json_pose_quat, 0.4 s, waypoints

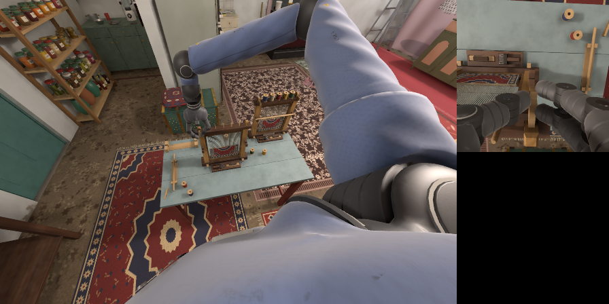R 713 -115 382, -1 3 -100, 24 97 2, 4, tips 0 -13 176, 15 12 178, -15 13 178. Base. Head -23 53. Camera 126 -35 994, 54 -23 -81, -40 -92 0
{"arm": {"position": [0.713, -0.115, 0.382], "rotation": [0.005, -0.119, -0.993, -0.012], "gripper": 0.004, "thumb": [0.000, -0.013, 0.176], "index": [0.015, 0.012, 0.178], "middle": [-0.015, 0.013, 0.178]}, "base": [0.000, 0.000, 0.000], "head": [-0.407, 0.933]}

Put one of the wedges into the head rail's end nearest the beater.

{"arm": {"position": [0.723, -0.117, 0.381], "rotation": [0.004, -0.119, -0.993, -0.012], "gripper": 0.000, "thumb": [0.000, -0.006, 0.173], "index": [0.015, 0.006, 0.176], "middle": [-0.015, 0.009, 0.175]}, "head": [-0.405, 0.933]}
